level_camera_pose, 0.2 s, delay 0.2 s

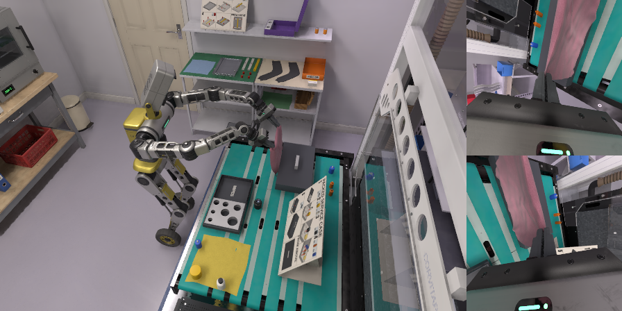R 167 1127 1166, 77 64 1, 63 -76 -17, 2. L 213 1128 1341, 66 64 -39, -63 76 17, 2. Base. Camera 1370, -3 71 70, 100 4 0
R542782542577564501563424483002 L553782585566564461437576517002 B500500500

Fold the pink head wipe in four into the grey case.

R534794544565576505575437481005 L545794588555576464425563520000
